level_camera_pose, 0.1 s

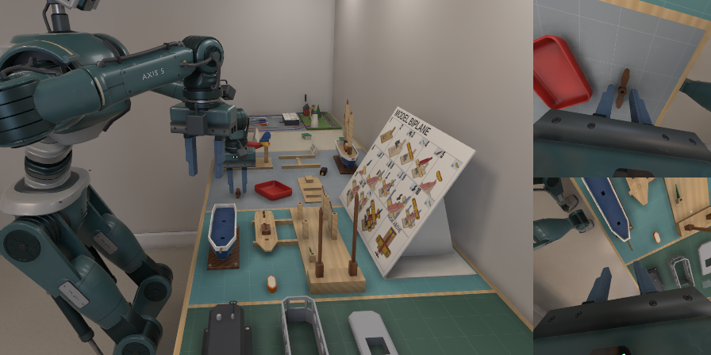R -118 267 778, -3 100 1, 97 3 -22, 40. L -94 480 1220, 1 100 1, -100 1 -4, 27. Base. Camera 500, -1 34 94, 100 2 0
R470567445497600501597503478040 L476620555501600501400501496027 B500500500

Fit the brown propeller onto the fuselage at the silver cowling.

L476621555
